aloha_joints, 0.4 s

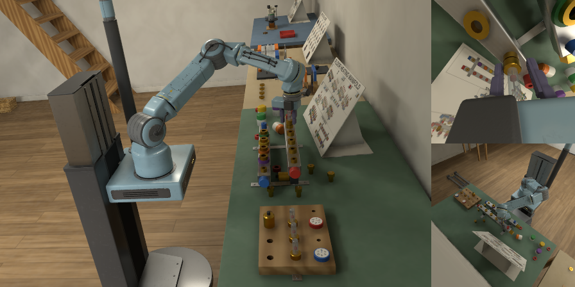R joints -50 59 -76 90 31 93 56, 603 101 954, 0 0 -100, -89 45 0, 36. Torso joints 488. Base. Camera 538 -1336 1591, -15 89 -44, 99 11 -11
[-0.874, 1.037, -1.321, 1.578, 0.542, 1.618, 0.982, 0.51, 0.488, 0.000, 0.000, 0.000]

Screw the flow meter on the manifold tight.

[-0.824, 0.920, -1.123, 1.555, 0.444, 1.469, 0.442, 0.51, 0.489, 0.000, 0.000, 0.000]
